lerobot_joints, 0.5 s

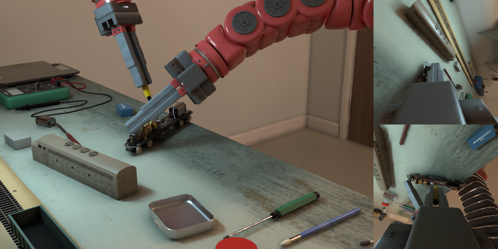R joints -5 18 21 10 44 -39 41, 588 -267 948, -11 41 -91, -88 -46 -10, 10. L joints -28 9 -10 15 -49 -12 110, 654 -185 899, 79 -22 -57, 43 -45 78, 0. Torso joints 830. Camera 991 447 1140, -54 -78 -32, -82 58 -3
{"right_j1.pos": -5.4, "right_j2.pos": 18.3, "right_j3.pos": 21.2, "right_j4.pos": 9.8, "right_j5.pos": 43.9, "right_j6.pos": -38.7, "right_j7.pos": 41.2, "right_grip.pos": 12, "left_j1.pos": -27.7, "left_j2.pos": 8.9, "left_j3.pos": -10.0, "left_j4.pos": 14.6, "left_j5.pos": -48.7, "left_j6.pos": -12.5, "left_j7.pos": 110.2, "left_grip.pos": 0, "t1.pos": 830.2}

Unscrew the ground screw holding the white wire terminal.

{"right_j1.pos": 3.1, "right_j2.pos": 10.5, "right_j3.pos": 25.6, "right_j4.pos": 17.9, "right_j5.pos": 74.1, "right_j6.pos": -35.8, "right_j7.pos": 49.8, "right_grip.pos": 1, "left_j1.pos": -27.5, "left_j2.pos": 9.0, "left_j3.pos": -10.0, "left_j4.pos": 14.5, "left_j5.pos": -48.5, "left_j6.pos": -12.5, "left_j7.pos": 110.1, "left_grip.pos": 0, "t1.pos": 830.1}
